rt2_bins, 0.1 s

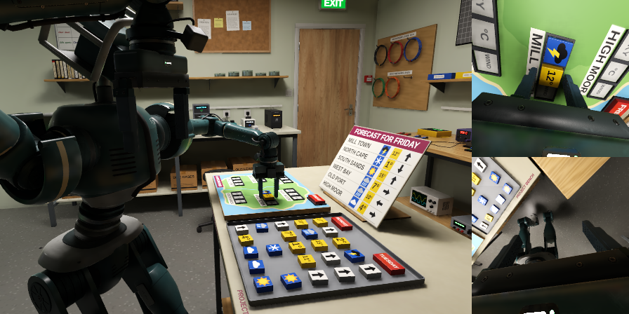R 358 -213 366, 0 0 -100, 0 -100 0, 110. L 316 463 40, 0 0 -100, 84 54 0, 48. Base. Camera 648 -583 433, -40 89 -22, 92 40 -2

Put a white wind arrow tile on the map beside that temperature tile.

0 128 128 128 128 128 128 0 128 128 131 128 128 128 139 128 128 128
